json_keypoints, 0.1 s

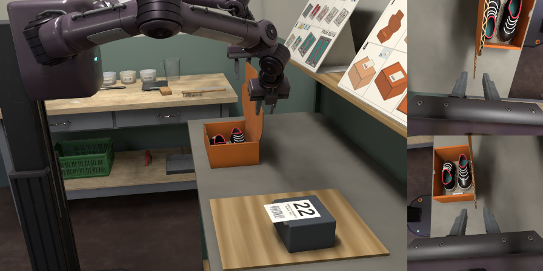R 631 -97 1076, 0 55 -84, 100 0 0, 30. L 630 254 1101, 0 0 -100, -100 0 0, 29. Base. Camera 363 -1213 1449, 7 93 -37, 99 -9 -5
{"right": {"points": [630.4, -163.1, 1175.9, 605.4, -97.5, 1075.4, 655.9, -97.3, 1075.6]}, "left": {"points": [630.1, 254.4, 1221.2, 605.6, 254.1, 1101.2, 654.6, 254.1, 1101.2]}, "base": [0.0, 0.0, 0.000]}

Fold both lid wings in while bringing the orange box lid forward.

{"right": {"points": [632.6, -155.7, 1162.6, 607.4, -90.3, 1061.9, 657.9, -90.6, 1061.8]}, "left": {"points": [630.8, 255.6, 1205.8, 606.3, 255.3, 1085.8, 655.3, 255.3, 1085.8]}, "base": [0.1, 0.0, 0.000]}
